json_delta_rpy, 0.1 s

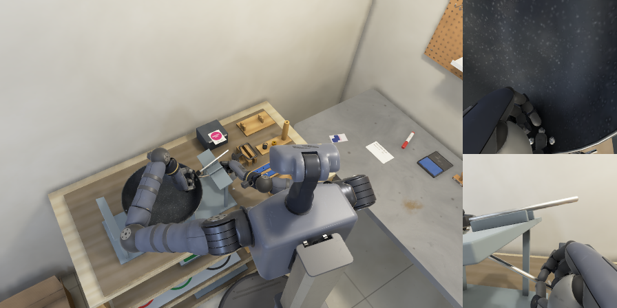R 518 87 96, 34 69 -64, 88 1 48, 0, tips 18 41 105, 19 55 107, 7 45 63, -11 43 56, -22 42 51. L 475 208 169, 20 -82 -53, 58 -34 74, 4, tips 18 -33 106, 18 -60 108, 6 -43 74, -10 -40 66, -22 -39 59. Base. Camera -417 386 1478, 58 -22 -78, -33 -94 2

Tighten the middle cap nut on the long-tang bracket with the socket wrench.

{"right": {"position": {"x": 0.8, "y": -0.2, "z": 0.5}, "rotation": {"roll": 0.7, "pitch": -3.1, "yaw": -1.9}}, "left": {"position": {"x": -0.2, "y": -0.3, "z": -1.0}}}
